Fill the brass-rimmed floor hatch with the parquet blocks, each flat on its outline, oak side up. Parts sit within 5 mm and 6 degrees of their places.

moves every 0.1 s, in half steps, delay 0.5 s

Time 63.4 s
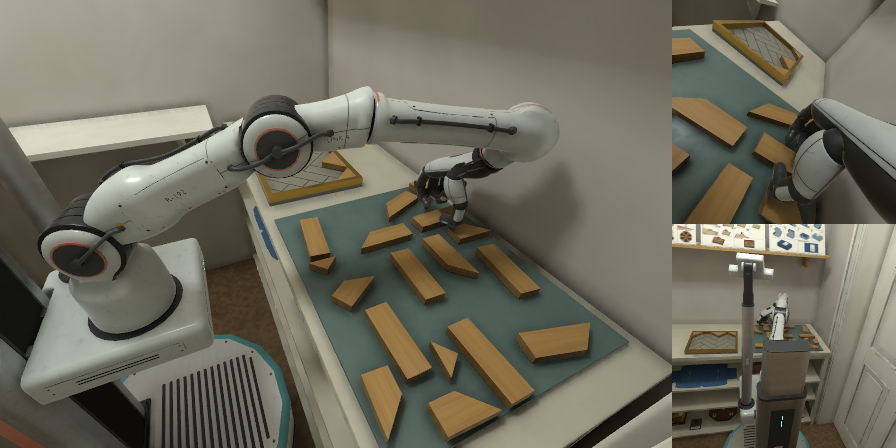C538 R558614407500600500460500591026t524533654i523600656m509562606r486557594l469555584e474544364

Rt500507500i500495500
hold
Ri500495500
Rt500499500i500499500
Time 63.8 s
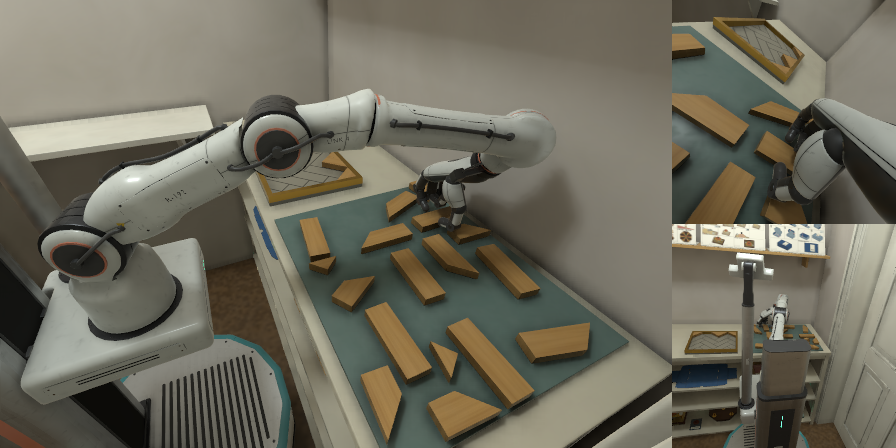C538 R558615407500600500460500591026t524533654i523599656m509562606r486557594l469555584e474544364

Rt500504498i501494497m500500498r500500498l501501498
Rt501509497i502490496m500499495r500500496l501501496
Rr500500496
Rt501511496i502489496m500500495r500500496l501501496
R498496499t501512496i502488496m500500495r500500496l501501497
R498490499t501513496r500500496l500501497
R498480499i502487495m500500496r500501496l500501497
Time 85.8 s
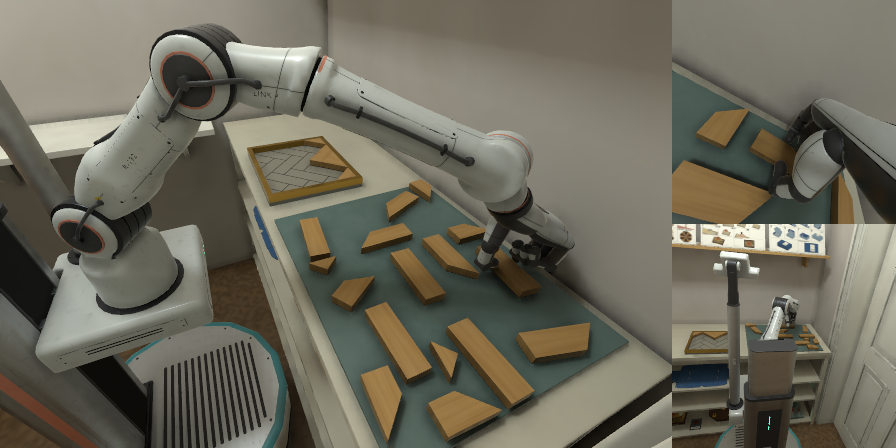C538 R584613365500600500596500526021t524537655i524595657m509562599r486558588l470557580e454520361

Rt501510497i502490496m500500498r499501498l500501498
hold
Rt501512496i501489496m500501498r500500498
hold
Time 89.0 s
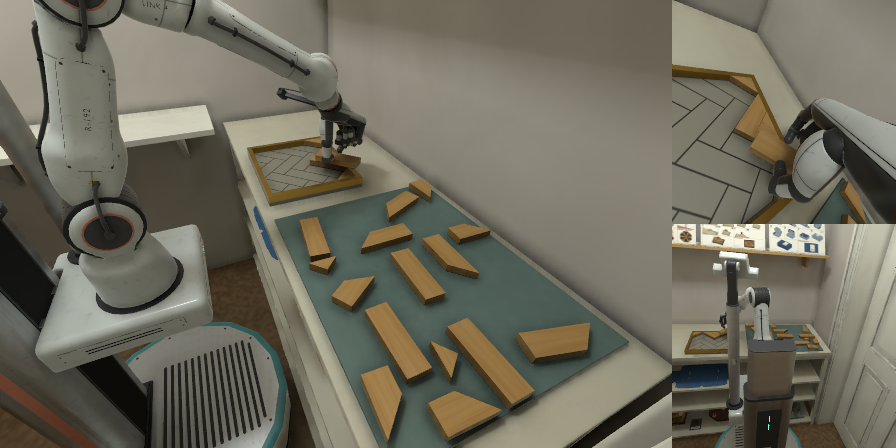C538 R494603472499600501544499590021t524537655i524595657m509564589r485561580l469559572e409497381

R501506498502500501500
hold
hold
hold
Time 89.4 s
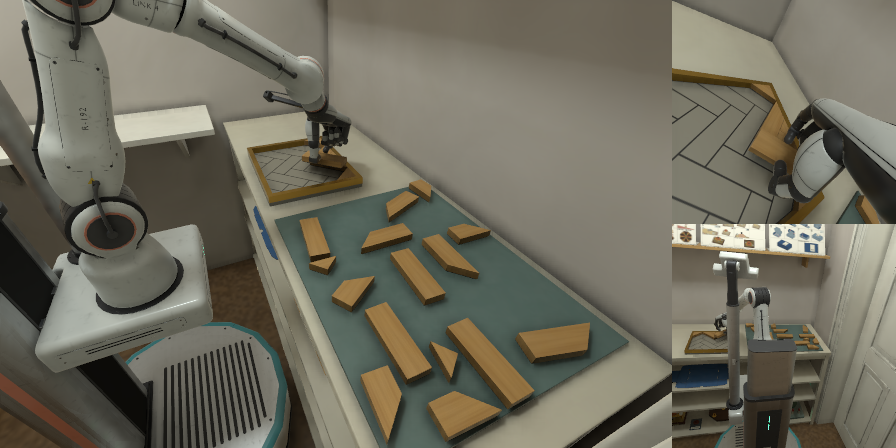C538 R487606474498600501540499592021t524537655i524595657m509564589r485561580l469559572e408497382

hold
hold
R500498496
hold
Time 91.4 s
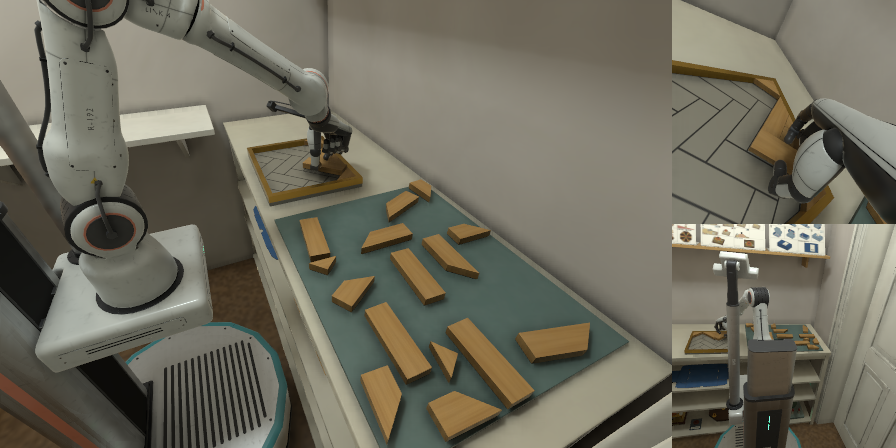C538 R488612474497600502539499592021t524537655i524595657m509564589r485561580l469559572e411498384

hold
Rt500509497i501491497
Rt500502500i500498500
Rt500499500i500501500
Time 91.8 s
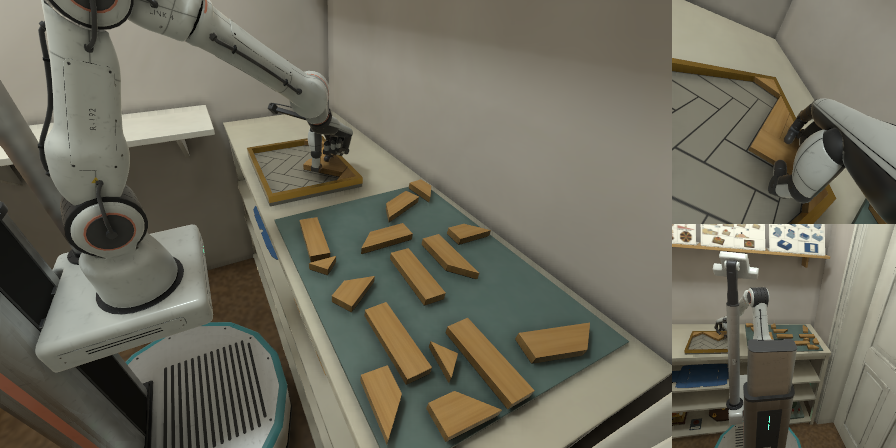C538 R488613474497600502539499592021t524537655i524595657m509564589r485561580l469559572e412498384

Rt500498500i500502500
Rt500497500i500503500
Rt499497500i499504500m500499505r500498503l501498503
Rt499498499i499503499m500498510r501496505l501496504
Rm500498511r500497509l501498507
Rm500500509r500499506l501499505
Rm500500506r500500504
R499496497r500500503l500500502
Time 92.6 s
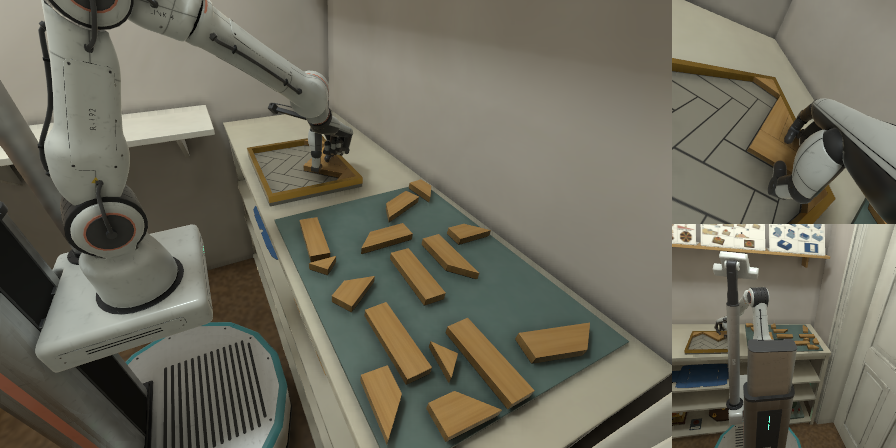C538 R488613474497600502539499592025t524535656i524598657m509564589r485561580l469559572e412498384

R499490497m500500502r500500503l500500502
R499484497r500500503l500500502
R498478499r500500503l501500503
R502474494500498500500
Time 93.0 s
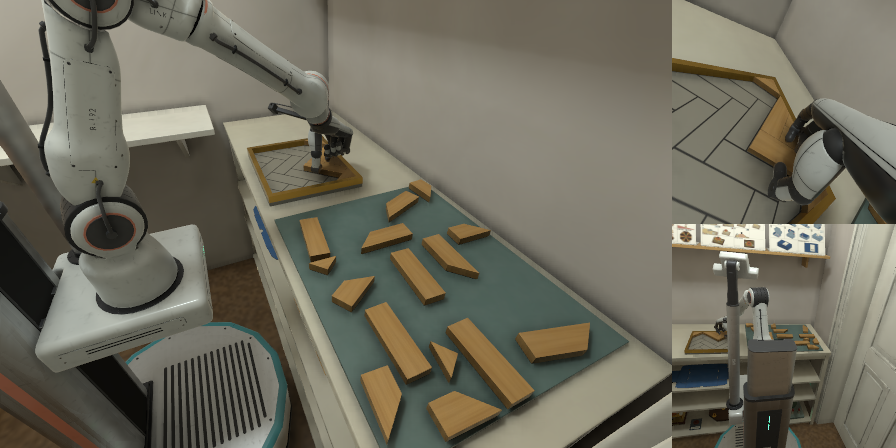C538 R488613474497600502539499592026t523533654i523600656m509562602r486557588l470556580e412498384

R514476482500494500500
R531482463500490500500l500500501
R546492444500484500500
R556498424501478498500
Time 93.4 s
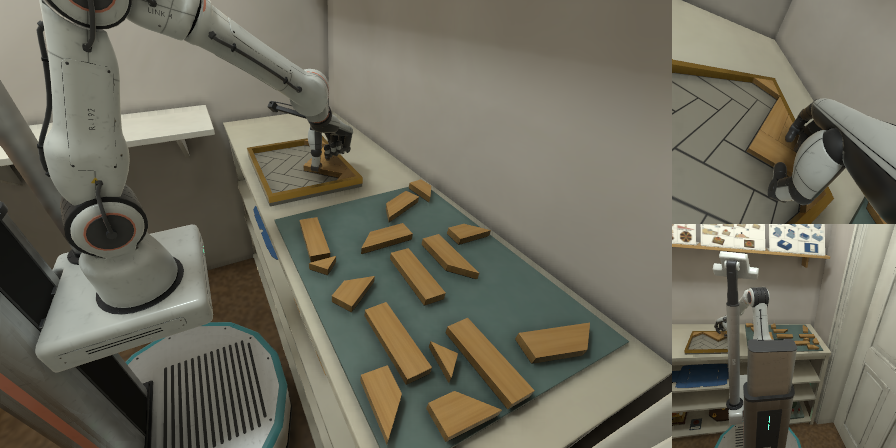C538 R488610474497600502539499592027t523533654i523600656m509562605r486557592l469556583e411497383

R565498410501474498500
R567498400498474499500
R564500392498472499500
R556500394498472499500
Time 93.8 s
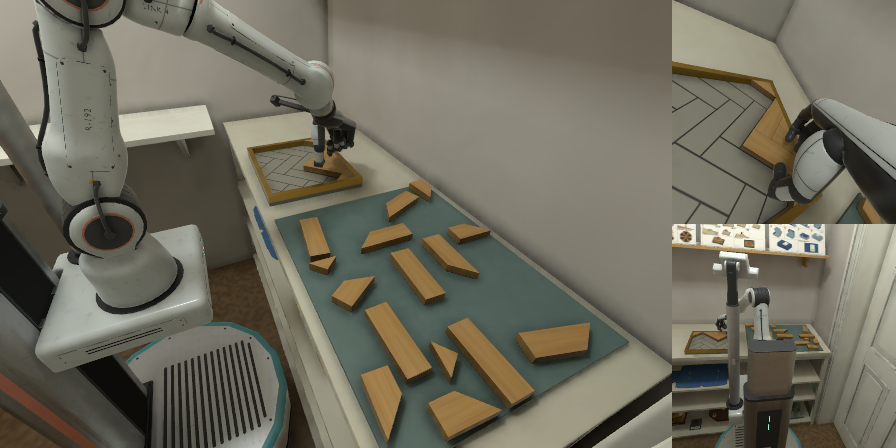C538 R494607467497600502531499595027t523533654i523600656m509562605r486557594l470556584e413498382

R551500391498472499500
R545500389497472501500
R543500386496472500500
R536500385496472500500
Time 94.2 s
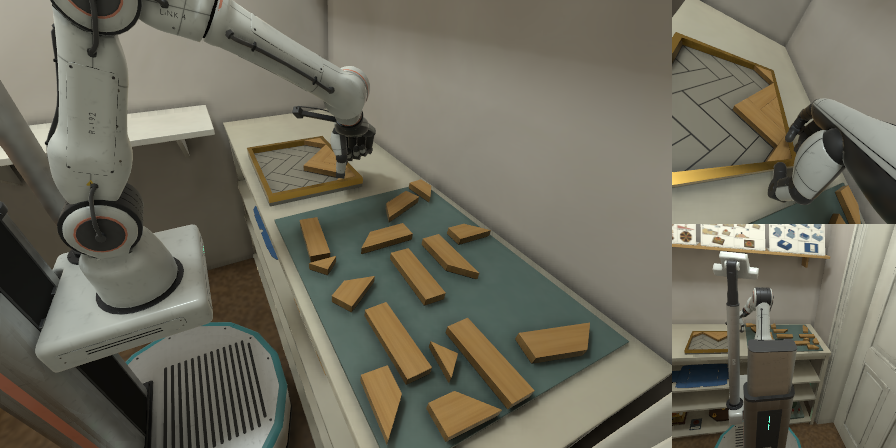C538 R508607447499600502511498599027t523533654i523600656m509562605r486557594l470556585e422500379

R529500386496472500500
R525500385496474500500
R518500397496476500500
R510504415496480500500
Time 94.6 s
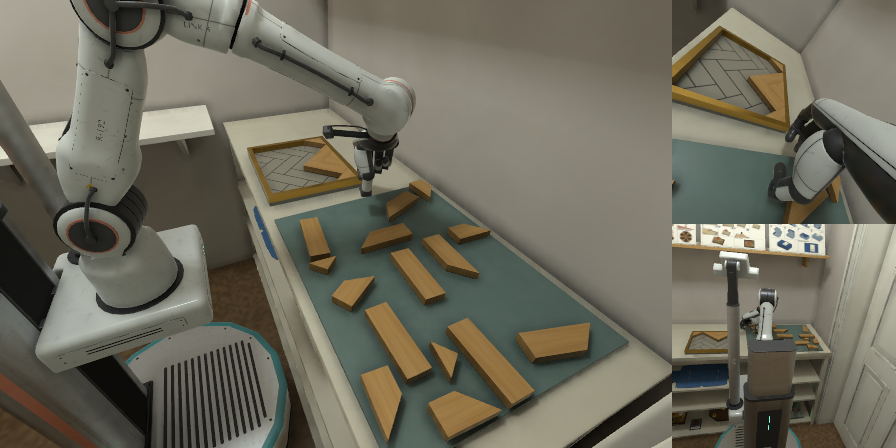C538 R518607426500600502492498600027t523533654i523600656m509562605r486557594l470556585e432504374

R506508440497486503500
R501512461497490503500
R499514482
R497512497
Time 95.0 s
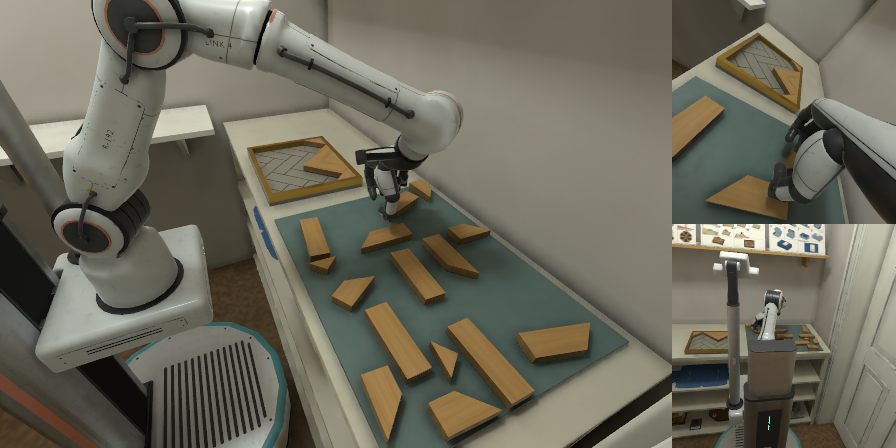C538 R524607401501600502473498596027t523533654i523600656m509562605r486557594l470556585e441509367

R498508499
R498504499
hold
hold
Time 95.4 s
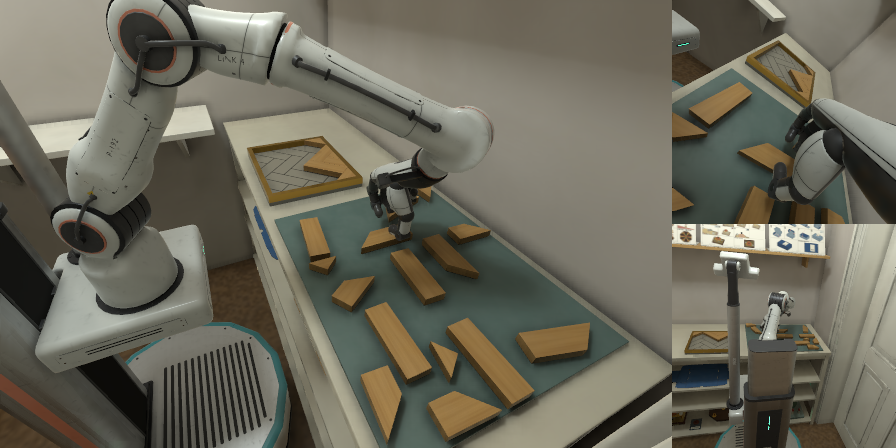C538 R526609389500600502463499593027t523533654i523600656m509562605r486557594l470556585e444512365

hold
hold
R497500501
hold
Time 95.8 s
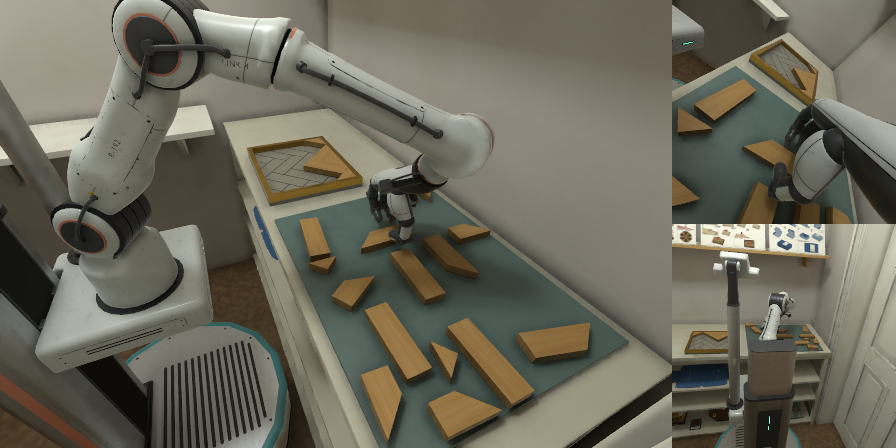C538 R526610389500600500463500593027t523533654i523600656m509562605r486557594l470556585e445512365

R499498502
hold
R497498501
hold
R498504499
R498510499
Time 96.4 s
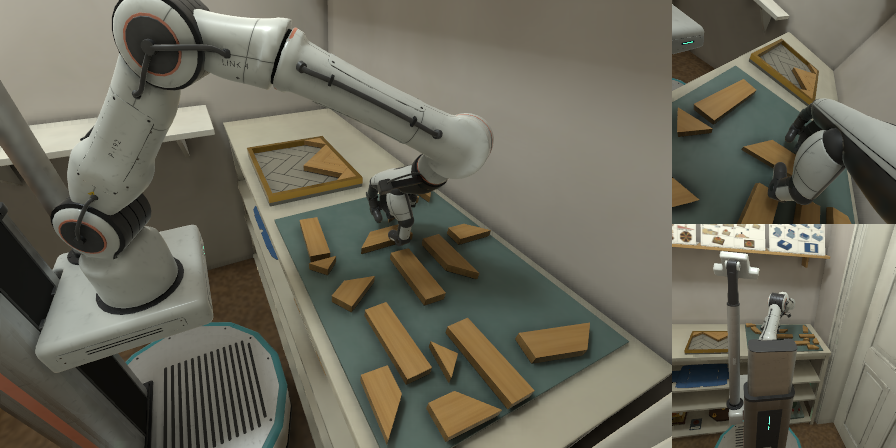C538 R526610390500600500463500593027t523533654i523600656m509562605r486557594l470556585e445512365

R496514500498498499500
R496516500
R497514501
R498510499
R498504499
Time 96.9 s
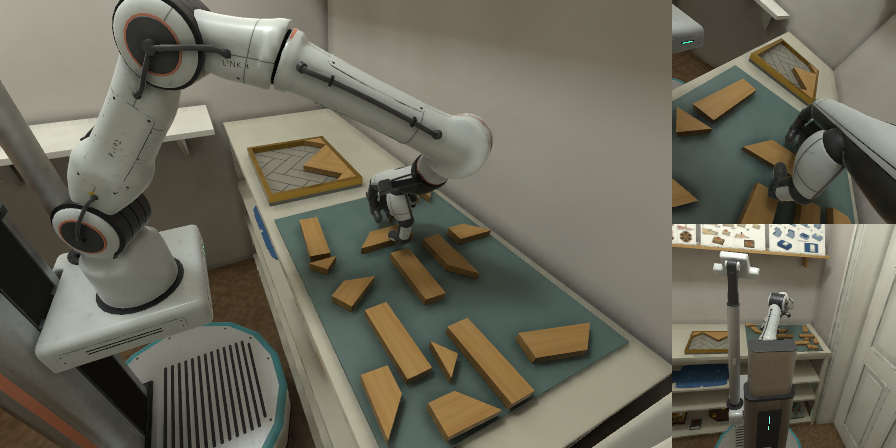C538 R526612390500600500463500593027t523533654i523600656m509562605r486557594l470556585e445512365

R498502499
hold
hold
Rt501506500i501496500
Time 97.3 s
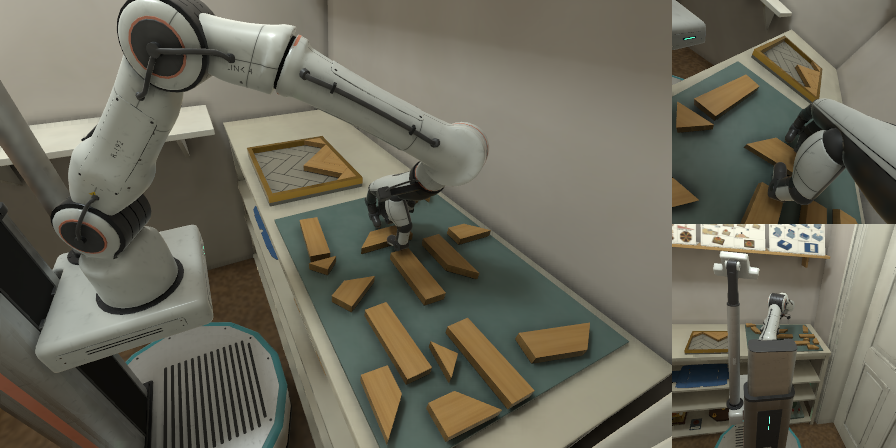C538 R525615390500600499462501593027t523533654i523600656m509562605r486557594l470556585e446513365

Rt501507500i501495500
Ri501495500
Rt500499500i500499500
Rt500504498i501494498m500500498r500500498l501500498
Rt500509496i501490495m500500495r500500496l501501496
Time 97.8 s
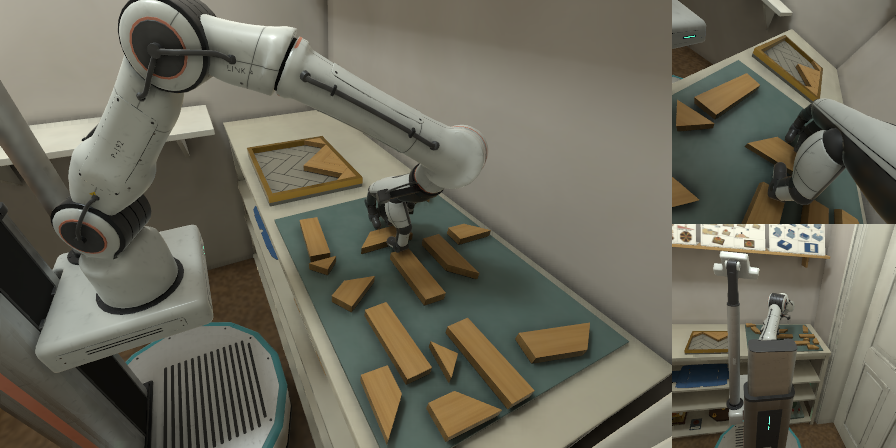C538 R525616390500600499462501593026t523533654i523600656m509562605r486557594l470556585e446513365

R498496499t500509497i501491497r500500496
R498492499t501511497i502490497m500500495r500500496l501501496
R497484501t501512496i502489496m500500496r500500496l500501497
R497474501t501513496m500500496r500501496l500501497
R498470499i501488495m500500496r500501496l500501497
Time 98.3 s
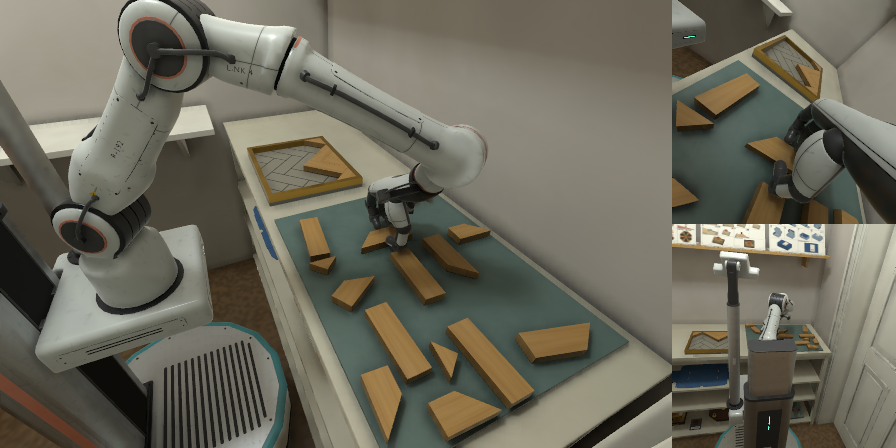C538 R525615390500600500462501593021t524537655i524596656m509562601r486557591l470556582e446513365

R498472499t501514495i502487495m500500496r500501496l500501497
R498478499t501515495m500500496r500501496l500501497
R500486500i502486495m500501496r499501497l500501497
R500492500
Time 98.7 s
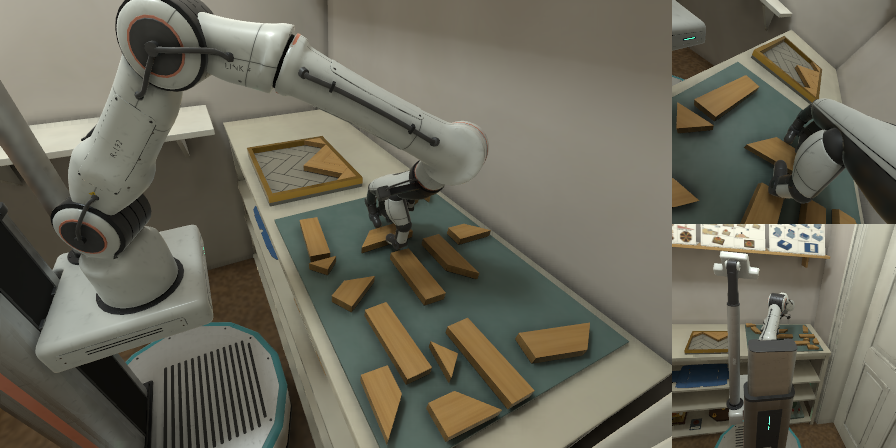C538 R525612390501600500462501593020t524537655i524596656m509562596r486558586l470558578e445512365

R497496501499500502500m500502498r499502498
hold
R498498499
hold
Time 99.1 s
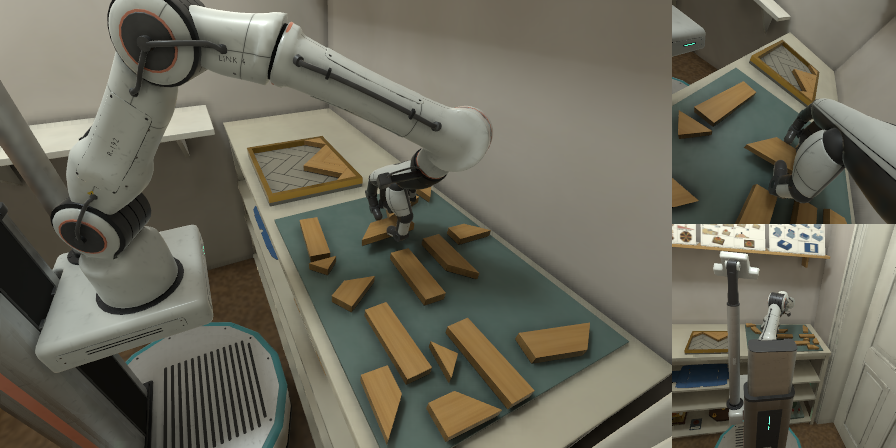C538 R525608390501600500462501593020t524537655i524596657m509562591r486559582l469559574e444511365

R500494504500502500500
R500486520500504500500
R500480541500506500500
R501476568501512498500
R499480589501516498500
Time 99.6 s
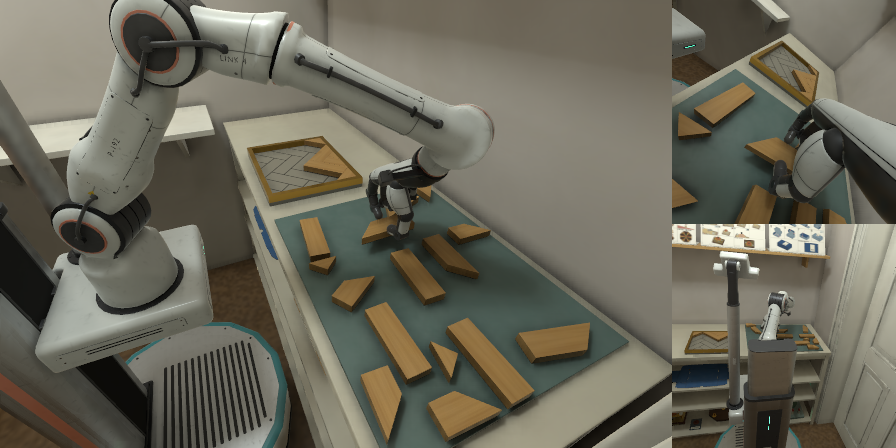C538 R525608390500600499462501593021t524537655i524596657m509564589r485560580l469559573e444512365

R496488607502518501500
R492494614502520501500
R484498617501520498500
R477498619502520496500
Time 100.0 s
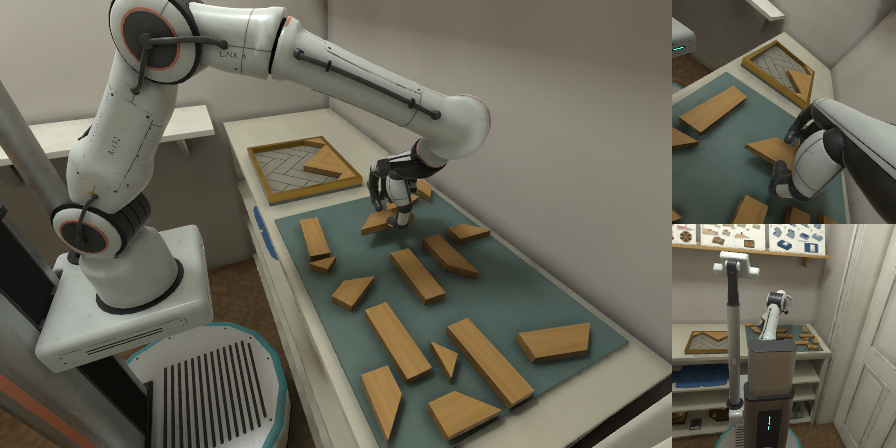C538 R526604399500600499467501595021t524537655i524596657m509564589r485560580l469559573e442510368

R471498623503520497500
R468496621503520497500
R461496621503520499500
R454496622504522500500
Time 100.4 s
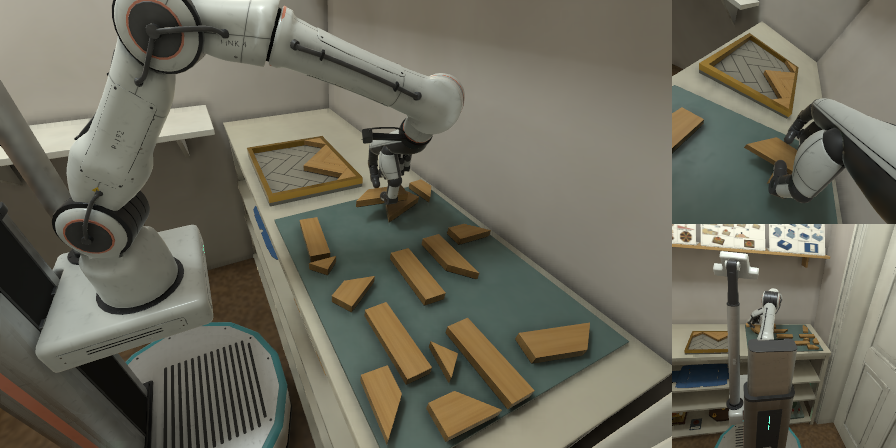C538 R525603423498600498481501598021t524537655i524596657m509564589r485560580l469559573e439509376

R450498618505522498500
R444498615503520497500
R434498618503520499500
R432496612503520499500
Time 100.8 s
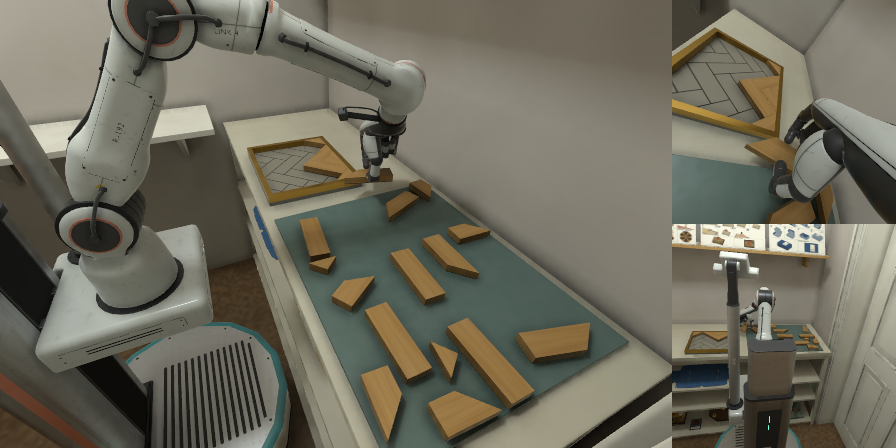C538 R518603449498600498496502600021t524537655i524596657m509564589r485560580l469559573e433506383

R423498613503520497500
R419498607503520497500
R413496606503520499500
R413496597503520499500
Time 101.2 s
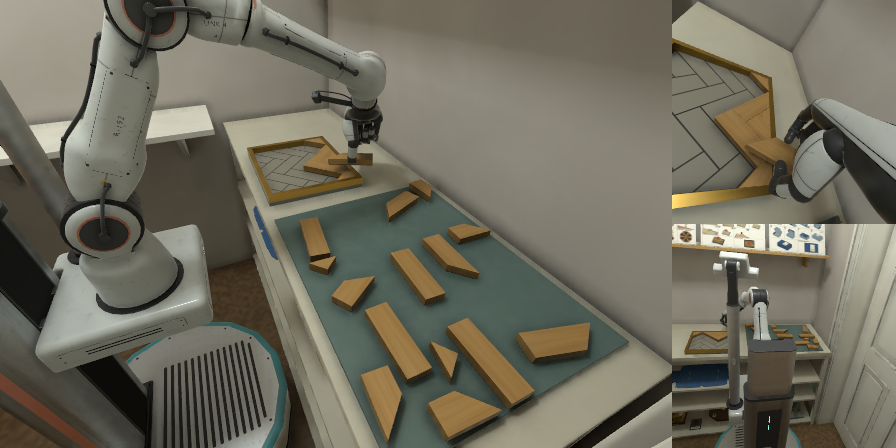C538 R505603479497600499514502599021t524537655i524596657m509564589r485560580l469559573e427505390

R412498588503518499500
R424500570503514499500
R444506550503510499500
R466510529503506499500
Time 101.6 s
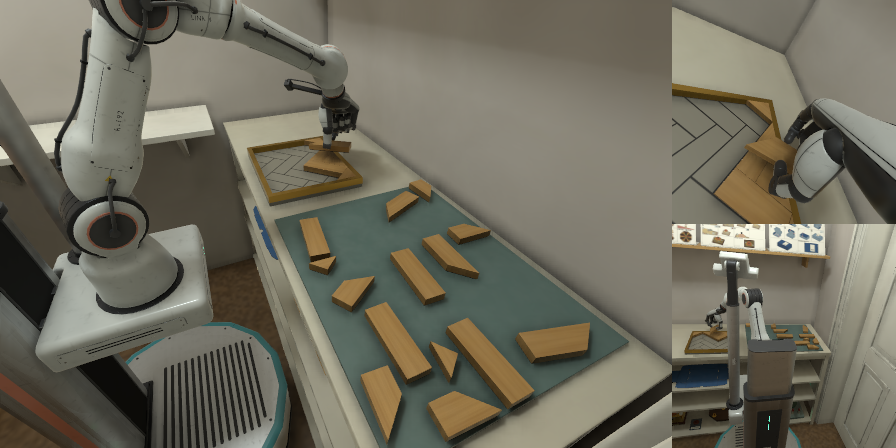C538 R490603499497600499527502596021t524537655i524596657m509564589r485560580l469559573e419504397

R485512511
R496512500
R499510497
R499504497
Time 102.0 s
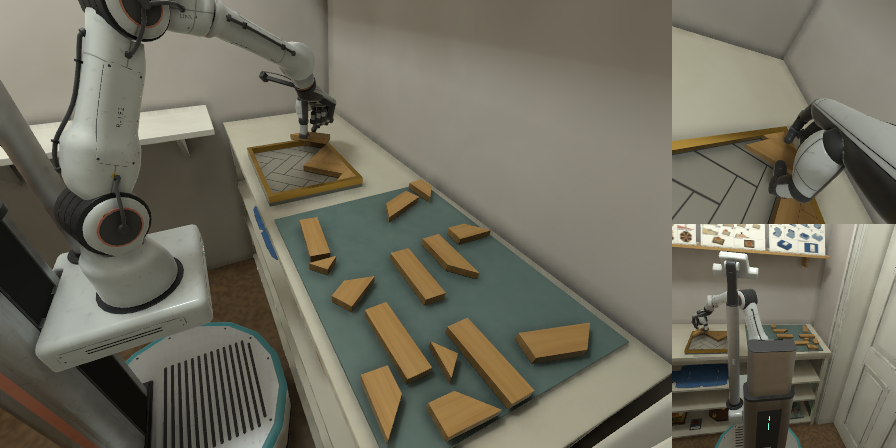C538 R474604516497600500538501593021t524537655i524596657m509564589r485560580l469559573e413504402

hold
hold
hold
hold
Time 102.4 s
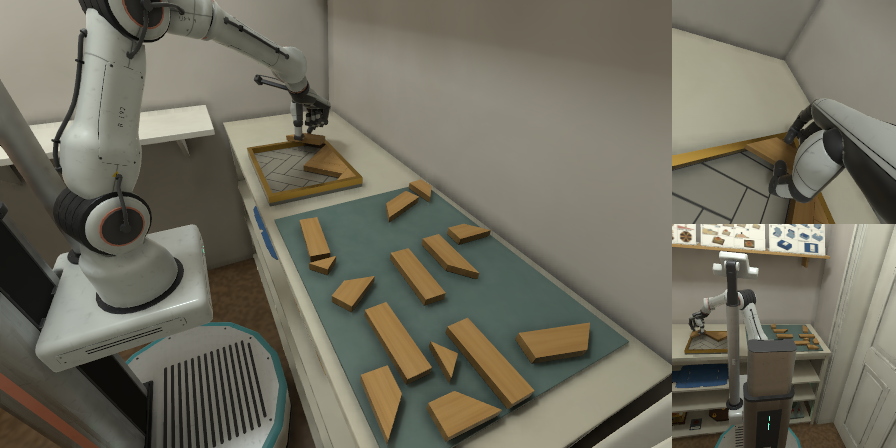C538 R472607518497600500539501592021t524537655i524596657m509564589r485560580l469559573e413504403

hold
R500496496
hold
hold
R499498497
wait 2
R499500497501500503500
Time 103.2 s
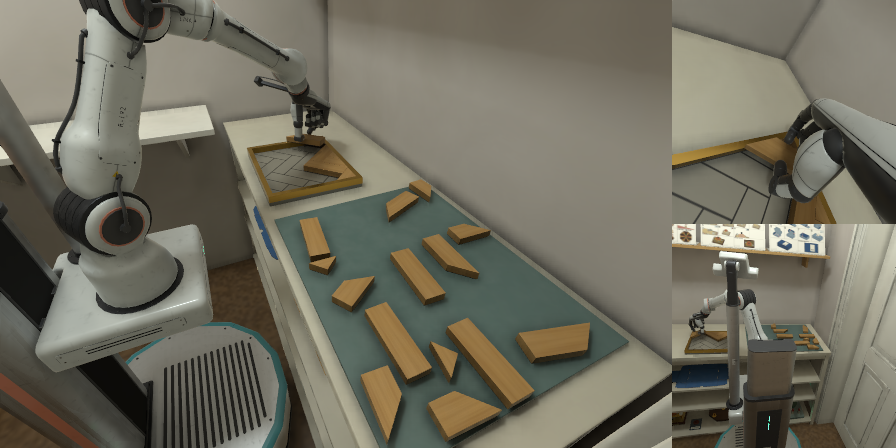C538 R472607517497600501539500592021t524537655i524596657m509564589r485560580l469559573e413504403

R499502497503502503500
R499504497503502503500
R499506497
R499512497
R499514497
R499514497
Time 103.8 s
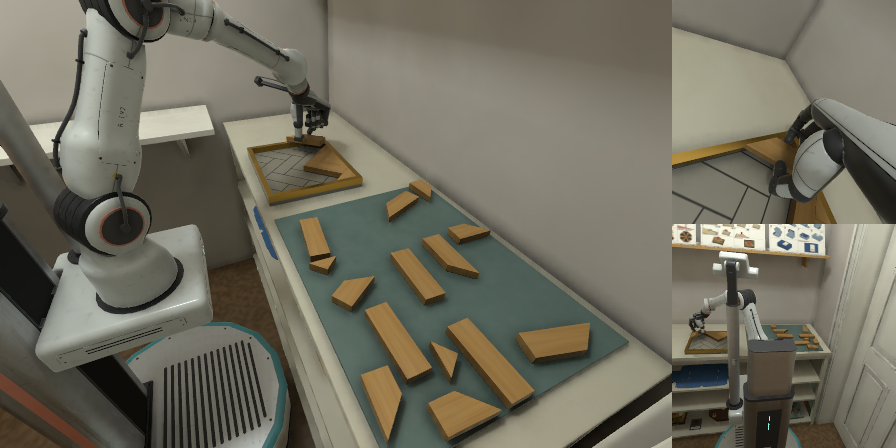C538 R472608517496600502539500592021t524537655i524596657m509564589r485560580l469559573e414505403

R500514500
R501510503
R503504503
hold
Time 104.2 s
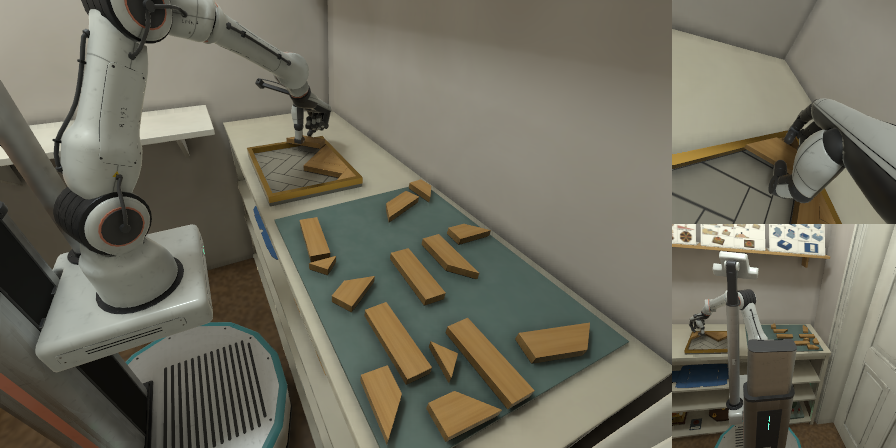C538 R472610517495600502539500592021t524537655i524596657m509564589r485560580l469559573e414505404

R502498501
hold
hold
Rt502513495i502489496r500501499l500500499
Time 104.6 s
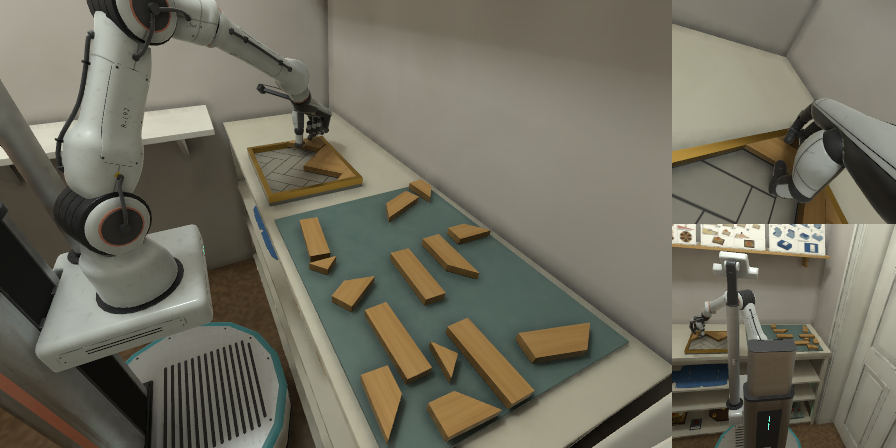C538 R472613518495600502539500592021t524537655i524596657m509564589r485560580l469559573e415506405

Rt501506498i501495498
Rt500499500i500501500r500499500l500500501
Rr500499501l500500501
Rt499498500i499503500
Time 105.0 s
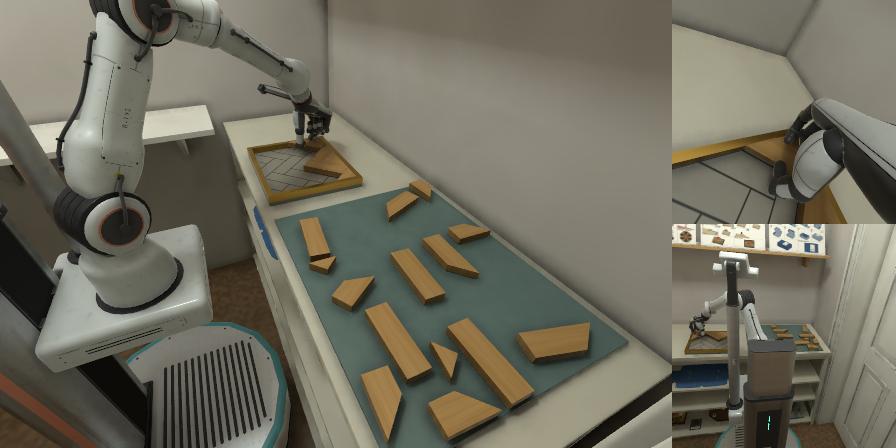C538 R472613518495600502539500592022t524536656i524595657m509564589r486561580l468559572e415506405

R499498497t499497500i499503500
Rt499497500i499504500l501500500
Rt500498500i500504500
hold
Ri500502500
hold
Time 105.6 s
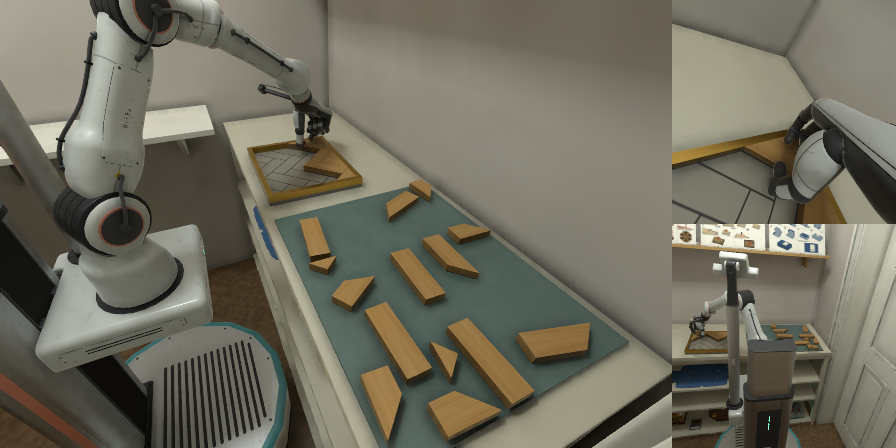C538 R473613518495600502539500592025t523534656i524597657m509564589r486560581l468559573e415506405

R499494497
R499488497i499500501
R499478497m500499504r500499503l500499502
R499474497t500501499i500499500m500498509r500496505l502496504
R512474488m500497511r500498508l501498504
R531478474500502500500m500499510l502497505
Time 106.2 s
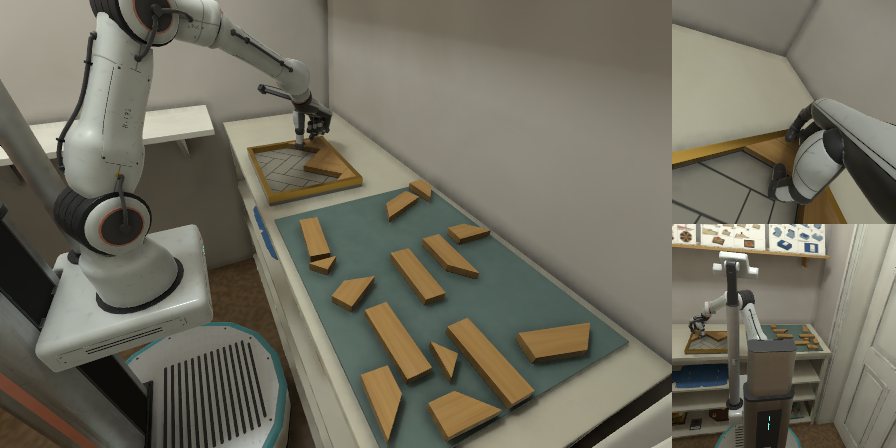C538 R473613518495600502539500592029t523532656i524601656m509564589r486560581l468559573e415506405

R558486451500506500500m500500506r500499504l501498504
R578494429500510500500m500501504r500500503l501498504
R593498409500512500500r500500503
R600498399498514499500r500500503l500500502
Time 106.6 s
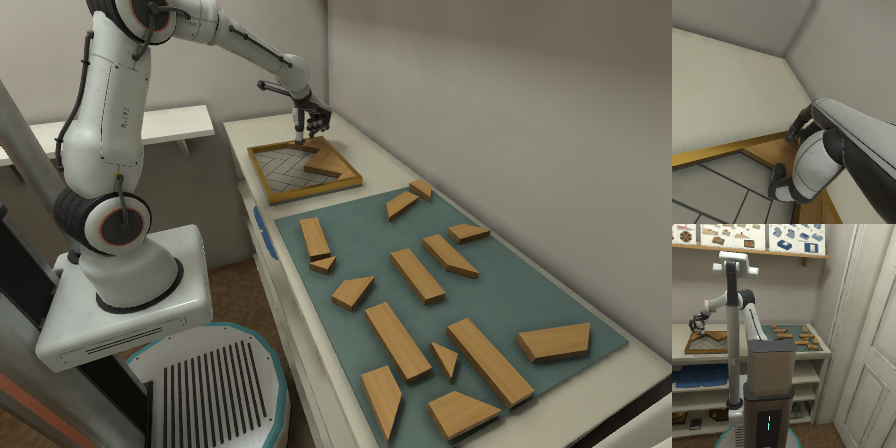C538 R473609518495600502539500592027t524533655i523600657m509562598r486557586l469556577e415505404

R600498388498514499500r500500503l500501502
R594498382498514499500
R588498377496514498500l501501501
R582498374496516498500l501501501
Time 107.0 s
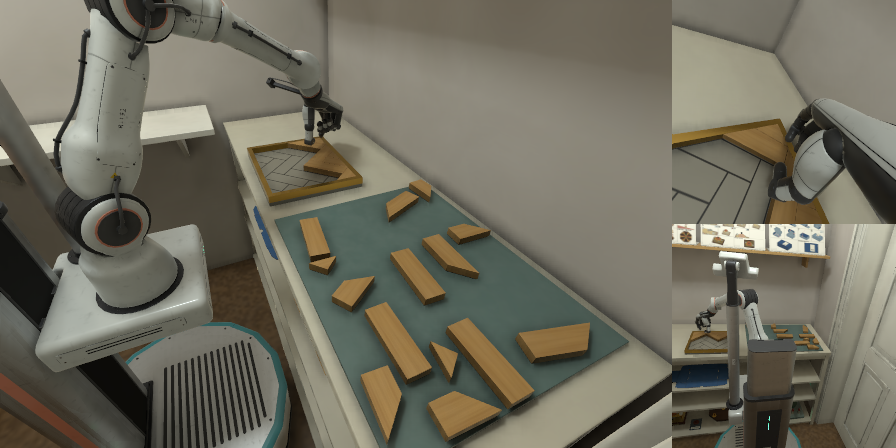C538 R487607506495600503544500590027t523533655i523600657m509562605r486557591l470554581e418504398

R575498371496516498500
R568500368496514498500
R559500368496514498500
R554498364496514498500
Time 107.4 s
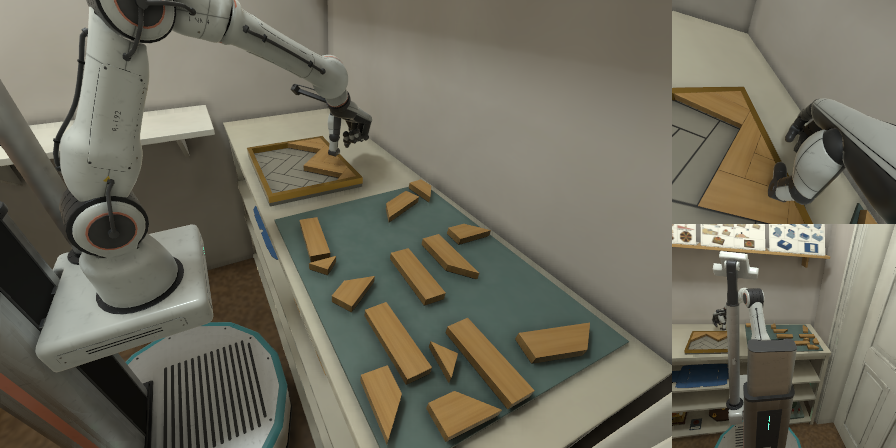C538 R508607482496600503553500585027t523533655i523600657m509562605r486557594l470555584e422503390

R544498367496514498500
R539500364496514498500
R530500365496514498500
R523498364496514498500
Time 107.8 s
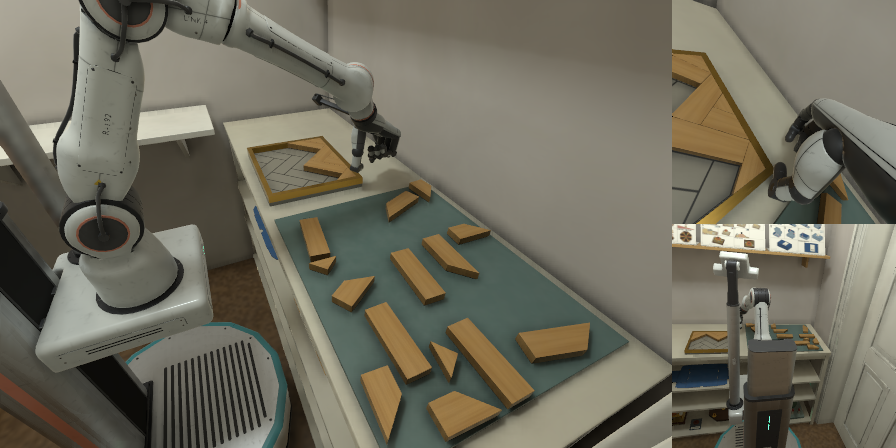C538 R526607451497600502564500577027t523533655i523600657m509562605r486557594l470556585e424501382

R517498364498514499500
R510500361497514501500
R504500364496514500500
R497498364496514498500
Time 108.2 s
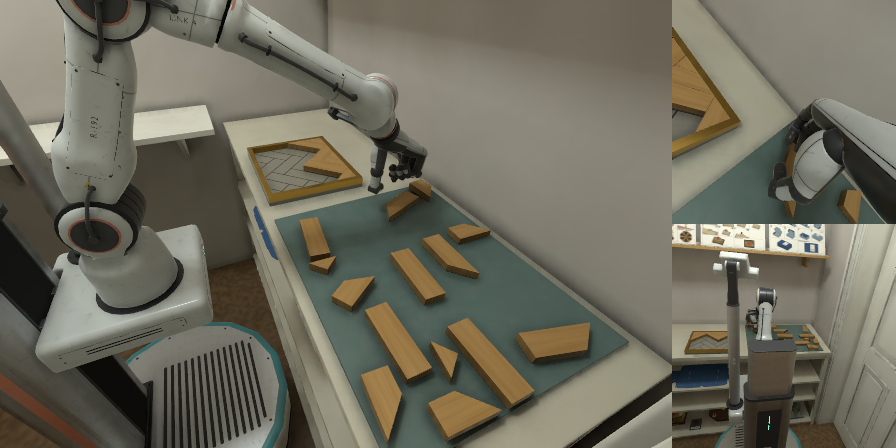C538 R534607421498600502571500570027t523533655i523600657m509562605r486557594l470556585e423500374

R489498369496514498500
R483500367496514500500
R477500371497514501500
R470500376497514501500
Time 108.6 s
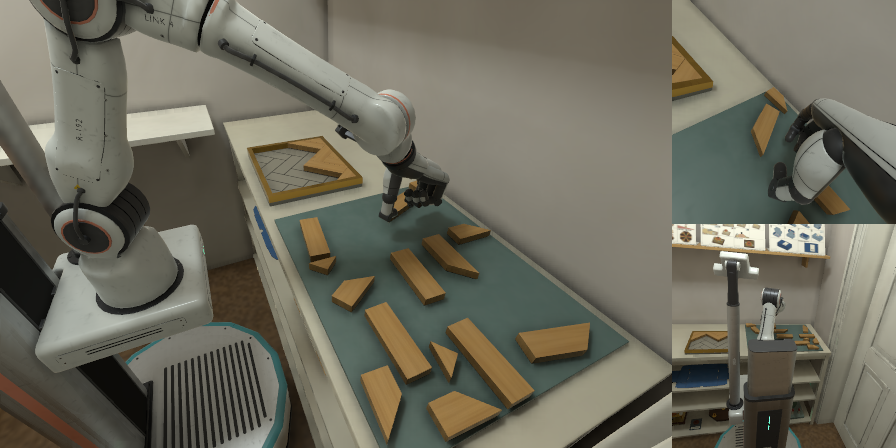C538 R537607395498600502578500563027t523533655i523600657m509562605r486557594l470556585e421499367

R465498374496514500500
R460498381497514501500
R457500392497514501500
R458500406497512501500
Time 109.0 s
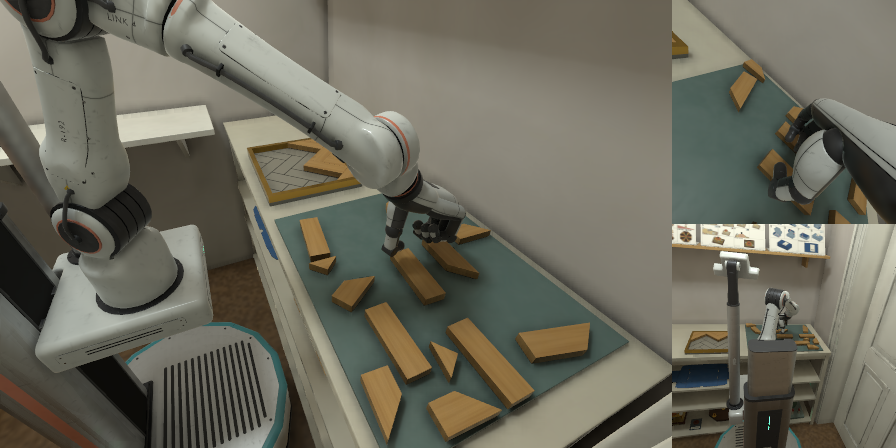C538 R535607366500600501584499554027t523533655i523600657m509562605r486557594l470556585e418498361

R466502431497508501500
R477508453497506503500
R487512475
R494512493
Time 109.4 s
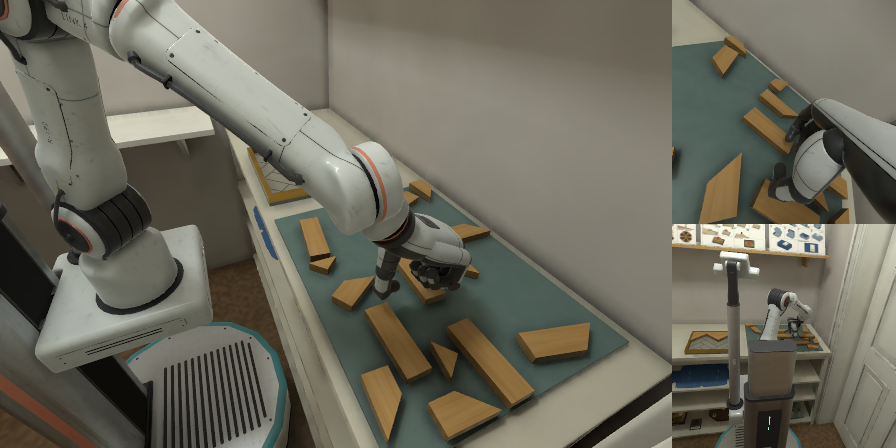C538 R527607339500600501589499545027t523533655i523600657m509562605r486557594l470556585e414497356

R499508502
R499504502
R499502502
hold
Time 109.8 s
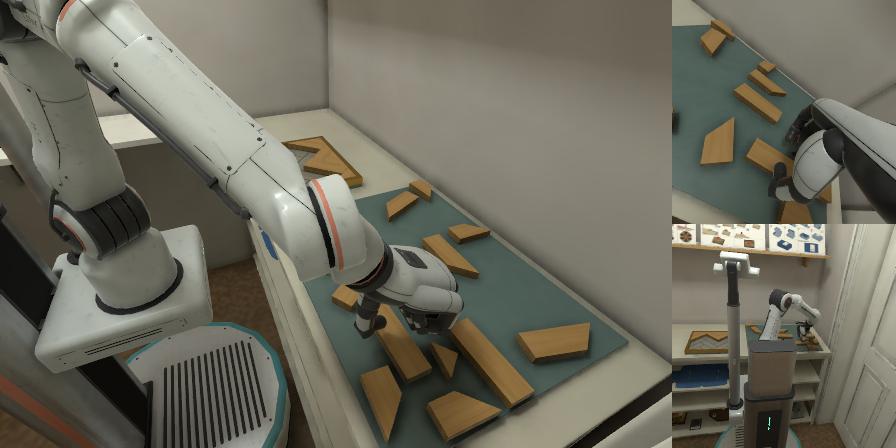C538 R521608325500600500592499539027t523533655i523600657m509562605r486557594l470556585e413497354

hold
hold
hold
hold
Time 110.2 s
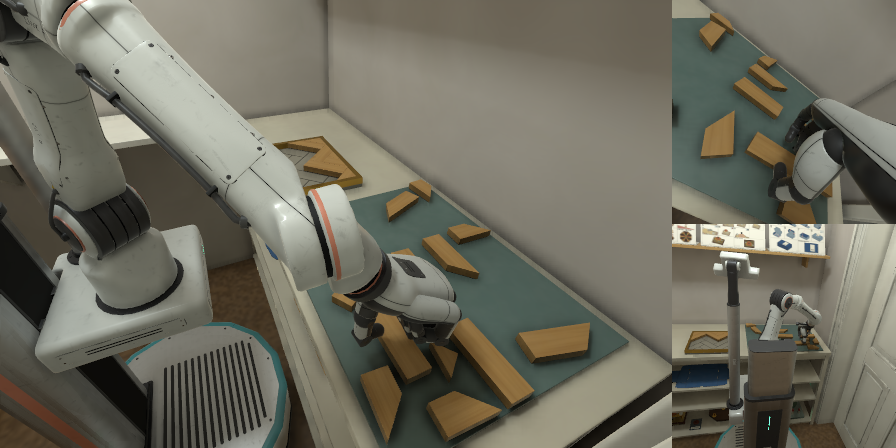C538 R521610325500600500592500539027t523533655i523600657m509562605r486557594l470556585e413498354

R498498504
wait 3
R500506500
R500512500501500498500
R498516499
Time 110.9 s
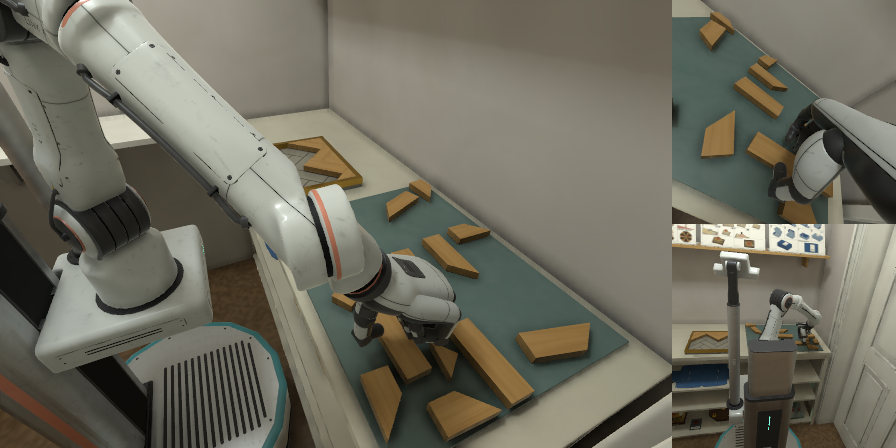C538 R521610325500600500592500539027t523533655i523600657m509562605r486557594l470556585e413498354

R498516499
R497514501
R499512502
R499506502
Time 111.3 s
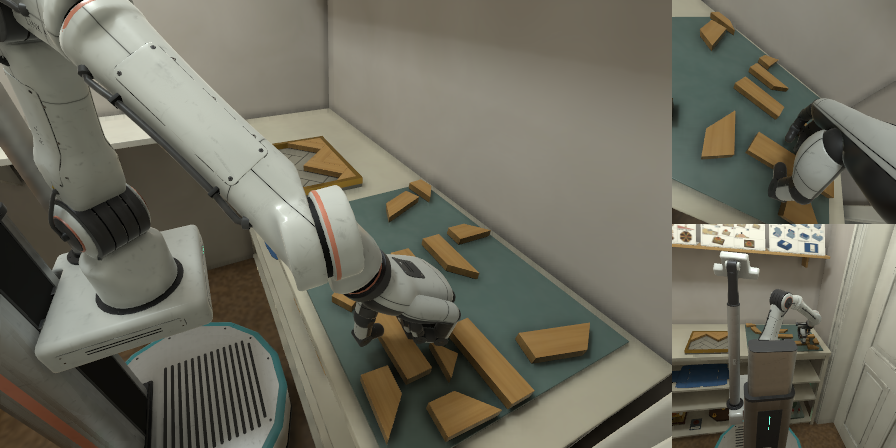C538 R521612325500600500592500539027t523533655i523600657m509562605r486557594l470556585e414498354

R499504502
hold
hold
R498498499t500504500i500497500
